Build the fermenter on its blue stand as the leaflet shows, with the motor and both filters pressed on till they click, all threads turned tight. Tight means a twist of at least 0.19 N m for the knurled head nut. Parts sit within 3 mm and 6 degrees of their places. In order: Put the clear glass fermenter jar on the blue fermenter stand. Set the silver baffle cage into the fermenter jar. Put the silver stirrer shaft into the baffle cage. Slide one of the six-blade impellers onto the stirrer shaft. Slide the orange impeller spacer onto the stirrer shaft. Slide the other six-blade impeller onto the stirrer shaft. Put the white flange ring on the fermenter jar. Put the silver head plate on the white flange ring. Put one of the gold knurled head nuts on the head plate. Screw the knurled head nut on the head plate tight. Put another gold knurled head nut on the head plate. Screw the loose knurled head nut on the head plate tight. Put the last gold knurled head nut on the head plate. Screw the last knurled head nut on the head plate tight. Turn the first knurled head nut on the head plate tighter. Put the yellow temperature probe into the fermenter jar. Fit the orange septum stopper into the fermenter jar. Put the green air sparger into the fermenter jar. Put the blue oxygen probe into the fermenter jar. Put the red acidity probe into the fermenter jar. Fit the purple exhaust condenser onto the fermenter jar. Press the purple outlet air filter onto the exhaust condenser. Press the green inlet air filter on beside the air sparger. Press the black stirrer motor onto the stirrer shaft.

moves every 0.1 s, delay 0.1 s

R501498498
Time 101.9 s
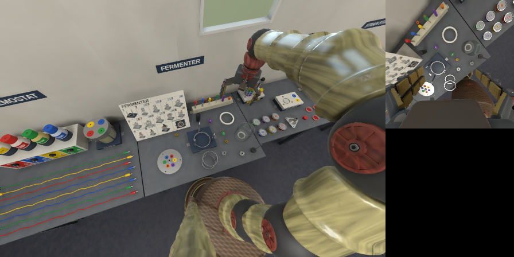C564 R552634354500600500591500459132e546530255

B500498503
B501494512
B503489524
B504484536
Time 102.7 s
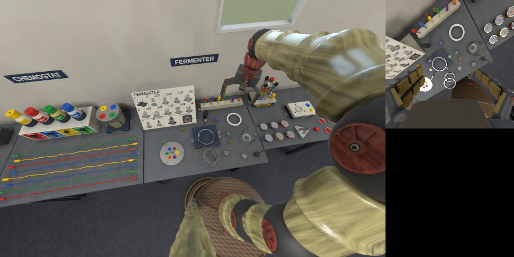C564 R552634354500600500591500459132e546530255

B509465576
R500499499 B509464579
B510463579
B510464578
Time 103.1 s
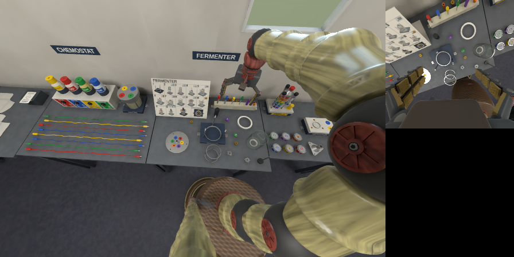C564 R552634354500600500591500459132e546530256

B509465575
B509468570
B508471563
B506474555
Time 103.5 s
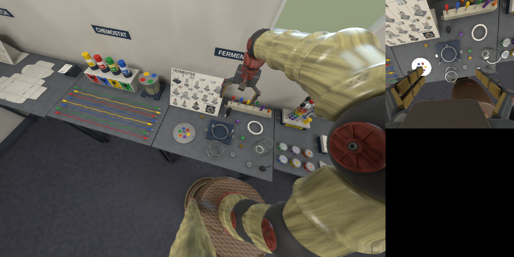C564 R551634354500600500591500459132e545530256

B505479546
B504484535
B502489523
B501495511
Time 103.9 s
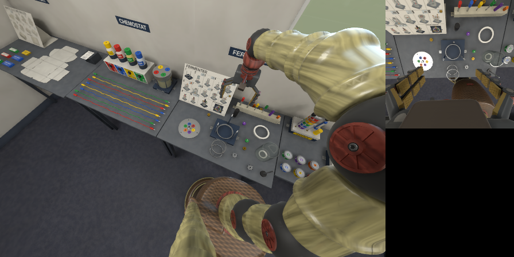C564 R551634354500600500591500459132e546530256

hold
hold
hold
hold
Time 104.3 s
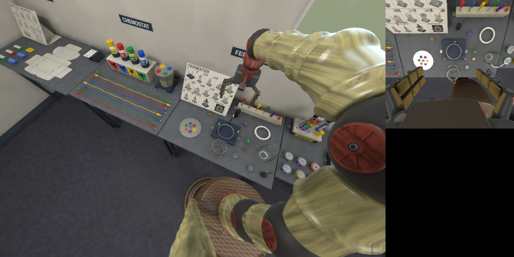C564 R551634354500600500591500459132e546530255

R510505492
R519514487
R529522481
R536527477
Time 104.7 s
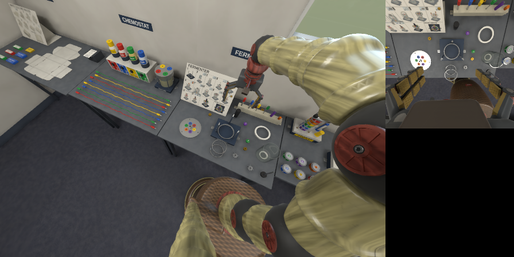C564 R557639351500600500591500459132e547530254

R539530474500501500500
R539531474
R539531474
R539531474
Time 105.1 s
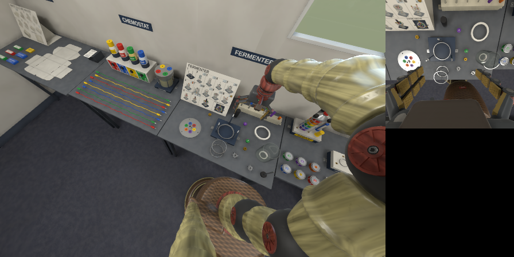C564 R574654339499600500591501459132e552531253

R539530475500501499500
R539531475
R540531474
R540531474
